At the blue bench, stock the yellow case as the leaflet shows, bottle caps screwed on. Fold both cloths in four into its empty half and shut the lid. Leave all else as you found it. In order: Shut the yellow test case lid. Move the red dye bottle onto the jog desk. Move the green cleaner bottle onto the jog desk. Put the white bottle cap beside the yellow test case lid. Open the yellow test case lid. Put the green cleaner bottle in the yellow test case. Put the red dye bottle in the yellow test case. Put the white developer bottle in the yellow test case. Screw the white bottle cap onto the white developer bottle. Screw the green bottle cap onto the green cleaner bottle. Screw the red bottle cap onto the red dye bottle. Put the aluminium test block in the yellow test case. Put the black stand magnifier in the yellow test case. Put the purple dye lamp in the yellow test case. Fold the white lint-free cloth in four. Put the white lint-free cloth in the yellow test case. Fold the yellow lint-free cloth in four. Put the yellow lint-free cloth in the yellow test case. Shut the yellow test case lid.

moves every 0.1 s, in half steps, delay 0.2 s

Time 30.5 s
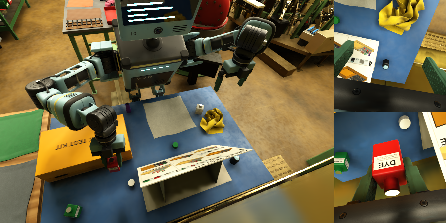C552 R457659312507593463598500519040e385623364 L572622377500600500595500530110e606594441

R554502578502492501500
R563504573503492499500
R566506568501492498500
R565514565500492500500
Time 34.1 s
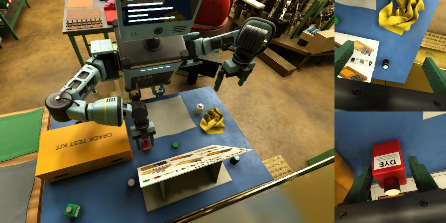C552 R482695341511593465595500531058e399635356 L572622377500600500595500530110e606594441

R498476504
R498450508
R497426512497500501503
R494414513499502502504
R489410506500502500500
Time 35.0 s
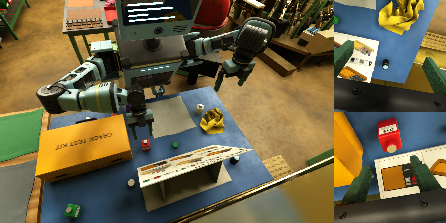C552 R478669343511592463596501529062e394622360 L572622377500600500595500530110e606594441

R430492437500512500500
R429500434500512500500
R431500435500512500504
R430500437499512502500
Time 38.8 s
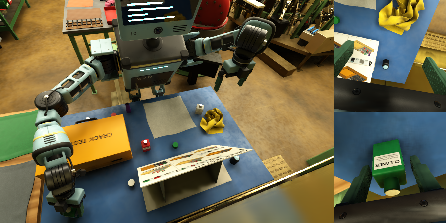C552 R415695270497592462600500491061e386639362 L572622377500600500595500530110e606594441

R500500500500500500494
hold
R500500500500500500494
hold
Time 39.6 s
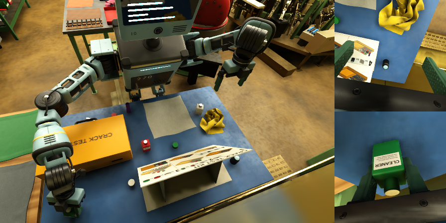C552 R415695270497592462600500491040e386639362 L572622377500600500595500530110e606594441

R500500500500500500494
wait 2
R499476502
R498450504
R497424505502500501500
R498412508
R500406509
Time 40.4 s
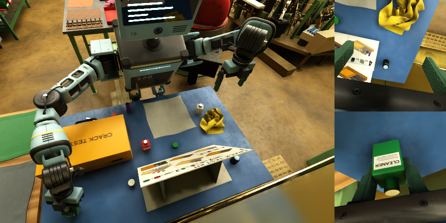C552 R414686271496593462600500491040e385636362 L572622377500600500595500530110e606594441

R503408512
R515418529500498500500
R529434546500496500500
R541458563500492500500
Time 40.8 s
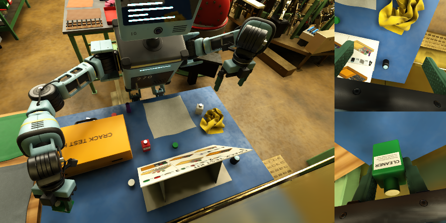C552 R415668273497593463600500491040e384628363 L572622377500600500595500530110e606594441

R550480574503490499500e470486522
R553494577503490499500
R554498578500490500500
R557500577500490500500
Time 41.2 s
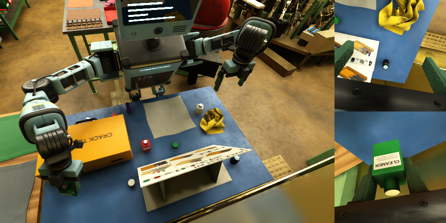C552 R424660288499593463600500497040e377625368 L572622377500600500595500530110e606594440

R556500579503490499500
R556500579503490499500
R556500579501490498500
R556500579501490498500
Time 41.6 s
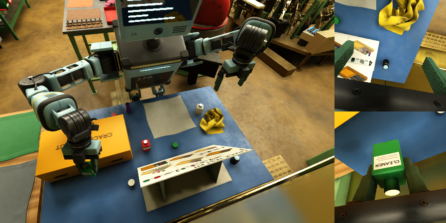C552 R436660305501593462600501505040e375625370 L572622377500600500595500530110e606594440

R556500579503490499500e505488498
R556500579503490499500
R556500579500490500500
R554502578500488500500
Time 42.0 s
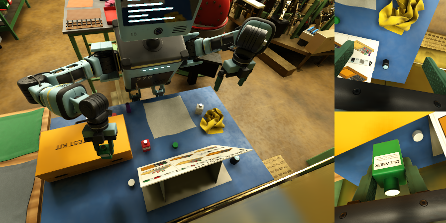C552 R450659324505593463599500513040e376623370 L572622377500600500595500530110e606594441

R554500578503488499500
R554498578503490499500e534480485
R554498578500490500500e536476484
R555502576500490500500e546476482
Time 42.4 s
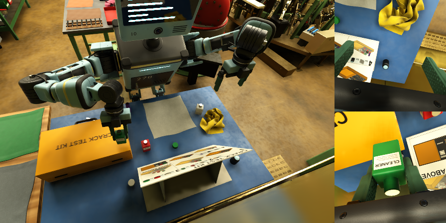C552 R462659341508593464598500521040e381620366 L572622377500600500595500530110e606594441

R553510575503490499500
R546532567503492499500
R537556554500492500500
R523576532
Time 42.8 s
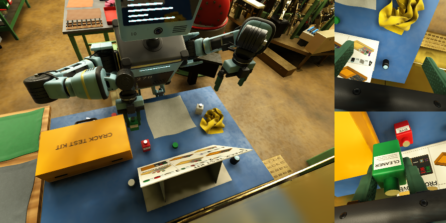C552 R472661356510593464596500527040e392617362 L572622377500600500595500530110e606594441

R509588513
R502592505e504546486
R499588502e504546491 Le500500500
R499572502e503540493
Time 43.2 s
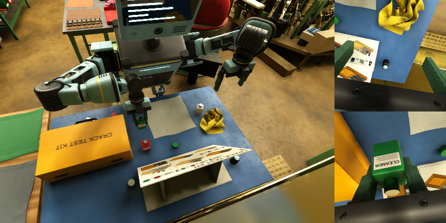C552 R476681362511593464595501530040e397625358 L572622377500600500595500530110e606594441

R499552502
R500526500
R500508500
hold
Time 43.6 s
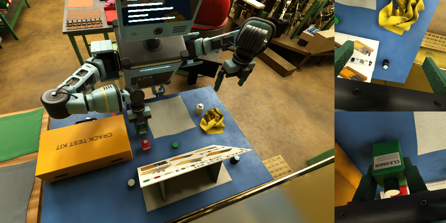C552 R476693362511593464595501530040e398632357 L572622377500600500595500530110e606594441

hold
R500500500
R500504500
R500508500501498498500
R497510501
R497510501
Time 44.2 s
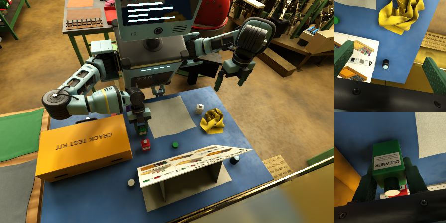C552 R476694362511593464595500530040e397633357 L572622377500600500595500530110e606594441

R500508500
R500506500
R500500500
hold
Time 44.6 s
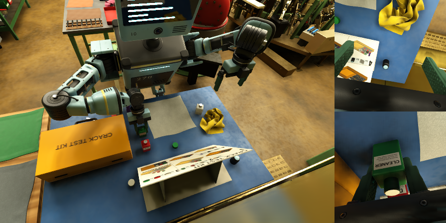C552 R476695362512593464595500530040e397634357 L572622377500600500595500530110e606594441

hold
hold
hold
hold
R500500500500500500518
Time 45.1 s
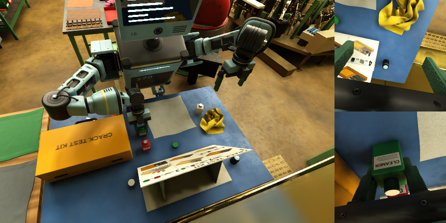C552 R476695362512593464595500531040e397634357 L572622377500600500595500530110e606594441

hold
hold
hold
hold
hold
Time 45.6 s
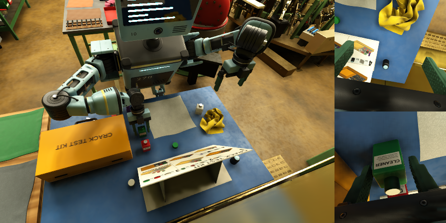C552 R476695362512593464595500531058e397634357 L572622377500600500595500530110e606594441

R499478502
R498452504
R499428506
R497416505502502501503
R495412502502504501500
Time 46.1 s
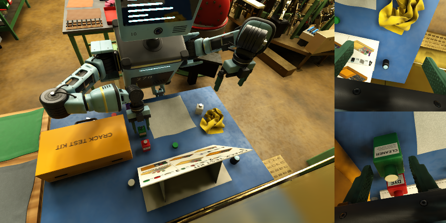C552 R476683363512593464595500531058e396629358 L572622377500600500595500530110e606594441

R492416494503506499500e486452516
R483432479508514497500
R473450463514522498500
R470472455517526497500
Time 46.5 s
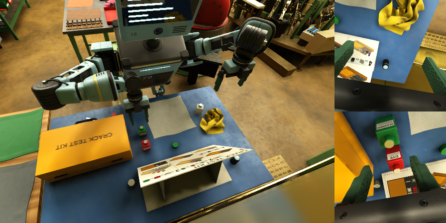C552 R473667360510594468597497523061e392620361 L572622377500600500595500530110e606594440

R471490454516528494500
R471498454516528494500
R469500453516528494500
R470500451515528496500
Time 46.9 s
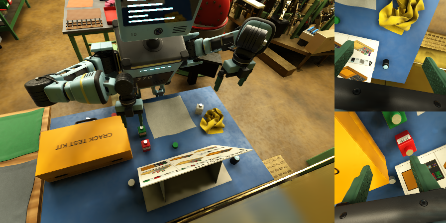C552 R467664351509597477600492504061e386621364 L572622377500600500595500530110e606594440

R472500452515528496500
R471502454516526494500e485502509
R471502454516526494500e485500509
R471500454515528496500e492508503
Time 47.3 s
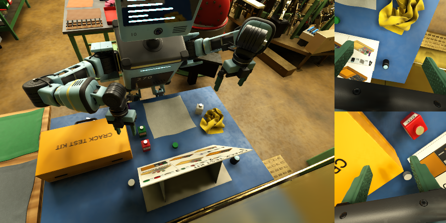C552 R460664340509599489597488479061e381623366 L572622377500600500595500530110e606594441

R473500454515528496500e496512500
R473498453514526493500e497504501
R473500454516526494500e501506498
R476502456516528494500e504510495
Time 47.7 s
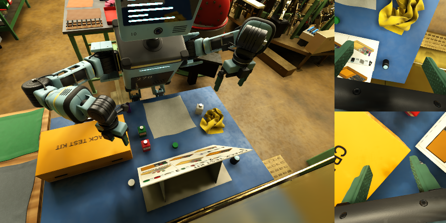C552 R454664331512599498591488461061e380625366 L572622377500600500595500530110e606594441

R483504455514528493500e507508494
R491508456515526491500e513508491
R497510459515526491500e516508490
R500514462516526490500e516508490
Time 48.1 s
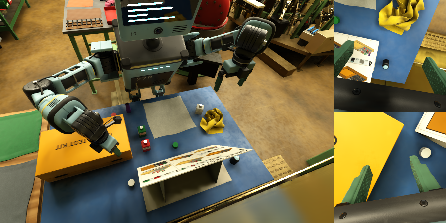C552 R450665320519598508579490439061e382627365 L572622377500600500595500530110e606594441

R506516463514526489500
R512518464514526489500
R516518465515526487500
R519520464513526486500
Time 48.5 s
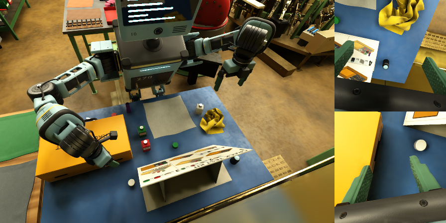C552 R452669312529594515564492424061e386629362 L572622377500600500595500530110e606594441

R522522466513524486500
R522520466513524486500
R522522466513526486500
R522524466513526486500
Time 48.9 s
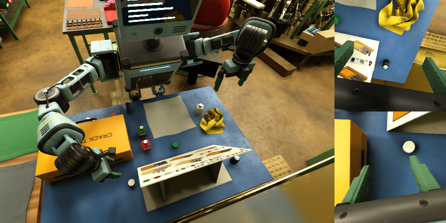C552 R457673304542589518548495412061e392633359 L572622377500600500595500530110e606594441

R522530466513524486500
R519550473509520489500
R515568483506514492500
R509564491
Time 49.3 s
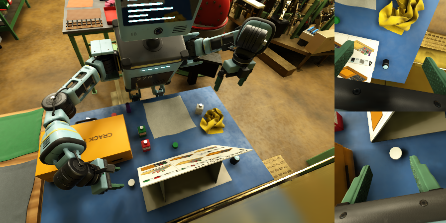C552 R461680298553583518534499406061e397639357 L572622377500600500595500530110e606594441

R505548498501502498500
R502526501
hold
R498500499
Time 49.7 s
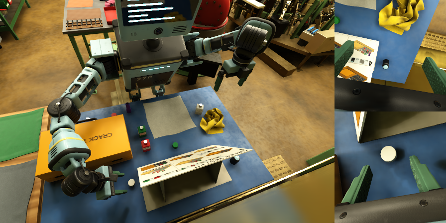C552 R462691297555582518530500405061e398644357 L572622377500600500595500530110e606594441

hold
R500500500499500502497
R507506503
R513514506
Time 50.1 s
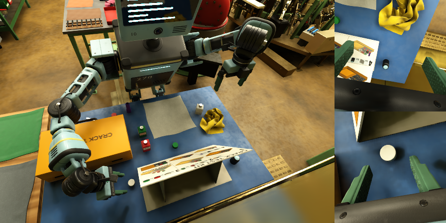C552 R462691297554582517530500405057e398644357 L572622377500600500595500530110e606594441

R518522508
R522526510500500500495
R524528511
R523528508500500500497
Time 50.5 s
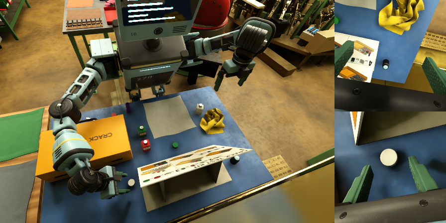C552 R466695299554582517530500405053e399646357 L572622377500600500595500530110e606594441

R515524507e504504500
R507518503
R502508501
hold
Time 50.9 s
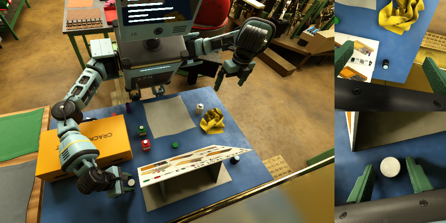C552 R469700300554582517530500405050e400648356 L572622377500600500595500530110e606594441

hold
R500504500500500500496
hold
R500504500500500500496
hold
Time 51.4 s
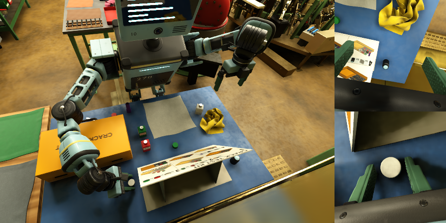C552 R469700300554582518531500405043e400648356 L572622378500600500595500530110e606594441

R501504498498500499496
hold
R501504498500500500496
hold
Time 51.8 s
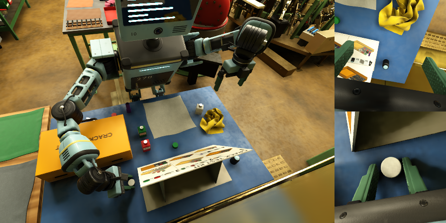C552 R469700300554582518531500405035e400648356 L572622378500600500595500530110e606594441

R501504498499502502496
R501504498
R501504498498500499496
hold
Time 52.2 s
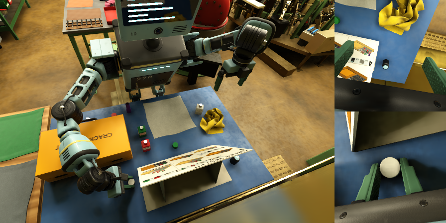C552 R469700300554582517530501405031e400648356 L572622377500600500595500530110e606594441

R501504498500500500496
hold
R501504498500500500496
hold
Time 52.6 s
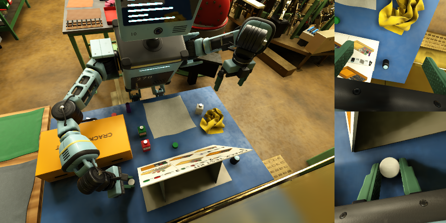C552 R469700300554582518530500405029e400648356 L572622377500600500595500530110e606594441

R500504500
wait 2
R496480498
R490456498
R486430496
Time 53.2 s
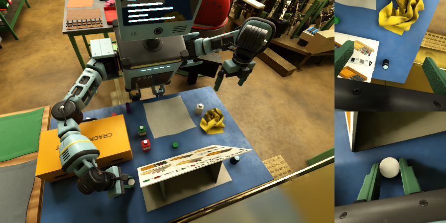C552 R469698300554582517530500405029e400647356 L572622377500600500595500530110e606594441

R485416495
R483410494
R480412495500500500500
R475416502
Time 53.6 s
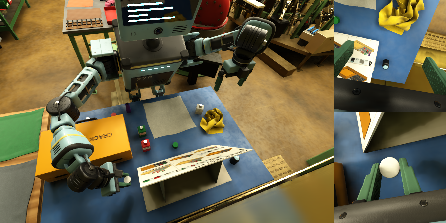C552 R466682299554582517530500405029e398640357 L572622377500600500595500530110e606594441

R464424512
R449444529e448474522
R435466545e424484536
R429484553
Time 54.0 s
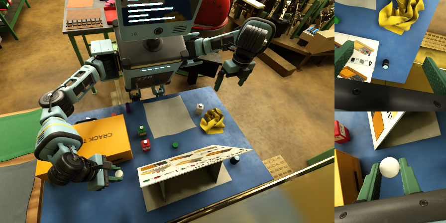C552 R456665303554582517530499405029e391633359 L572622377500600500595500530110e606594441

R428498555
R430498556
R429502558
R428500557
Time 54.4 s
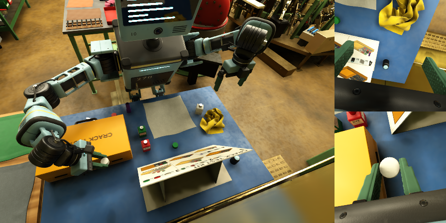C552 R440664315554582517530499405029e373633370 L572622377500600500595500530110e606594441

R428500557
R428500555
R428500555
R430500556
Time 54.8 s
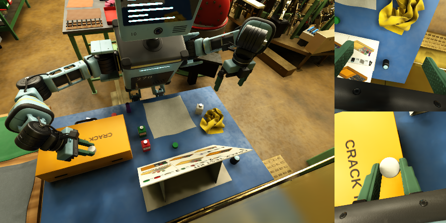C552 R424664328554582517530499405029e359635383 L572622377500600500595500530110e606594441

R429500558
R428500557
R428500555
R430500556
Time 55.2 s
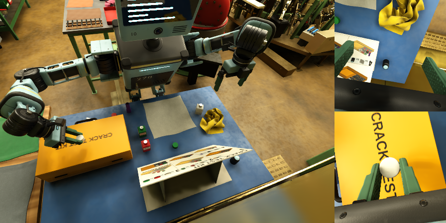C552 R408664341554582517530499405029e349637398 L572622377500600500595500530110e606594441

R430500556
R428498555e476508566
R428498555e480512568
R428500555e485512566
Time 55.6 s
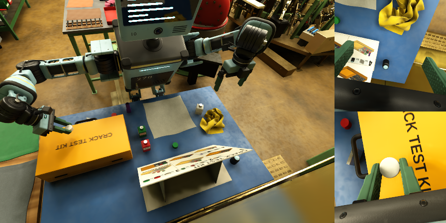C552 R395664351554582517530499405029e343638414 L572622377500600500595500530110e606594441

R428502555e489510563
R430510556e492508560
R434520553
R446542546e497496558
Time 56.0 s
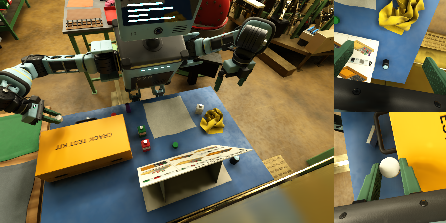C552 R379664364555582517531499405029e341640428 L572622377500600500595500530110e606594441

R461564537e499492550
R479580526e500498538
R491588516e501502522
R494590513e501506512
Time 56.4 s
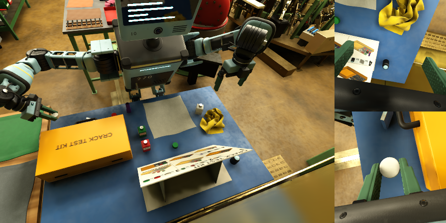C552 R370677372555582517530499405029e341640440 L572621377500600500595500530110e606593441

R495586511e500504509
R498570510e500502504
R497548507e500500500
R497526505e500502500
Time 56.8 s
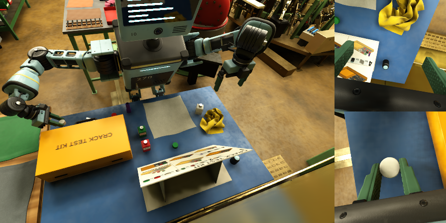C552 R369697375555582517530500405029e341640442 L572622377500600500595500530110e606593441

R500506500500500500500e500504500
hold
R500500500
R500500500
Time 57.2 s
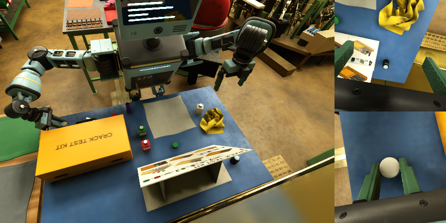C552 R369699375555582517530500405029e341641442 L572622377500600500595500530110e606594441

R502504501
R502508501
R500512500
R498512499
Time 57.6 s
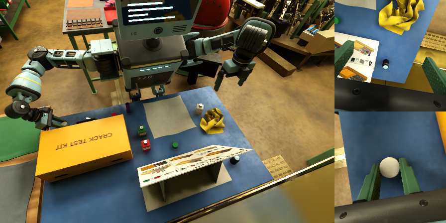C552 R369700375555582517530500405029e341641442 L572622377500600500595500530110e606594441

R500508500502500501500
R500500500500500500500
hold
hold
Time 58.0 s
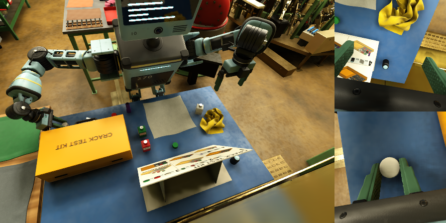C552 R369700375555582517530500405029e341641441 L572622377500600500595500530110e606594441

hold
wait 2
R500500500500500500515
hold
hold
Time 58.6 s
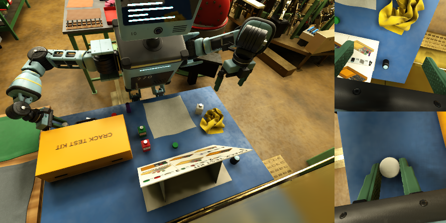C552 R369700375555582517530500405039e341641441 L572622377500600500595500530110e606594441

hold
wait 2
R500484500
R502466501502500501497
R504452502
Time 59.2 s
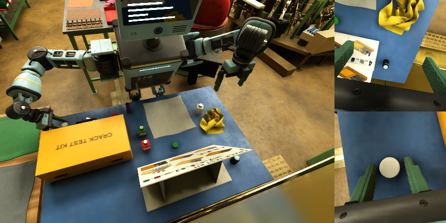C552 R369699375555582517530500405044e341641442 L572622377500600500595500530110e606594441

R504442500500500500500
R509440500494500499500e501504512
R518444499489502499497
R527456499481502498500
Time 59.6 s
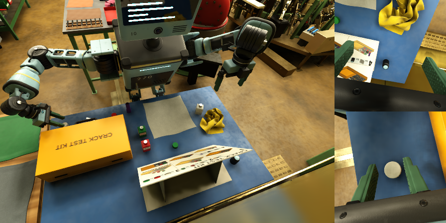C552 R370689375554582517530500405041e341640443 L572622377500600500595500530110e606594441

R534472498472502498500
R537484497468502498500
R537488497469502497500
R537490497470502497500e510526544
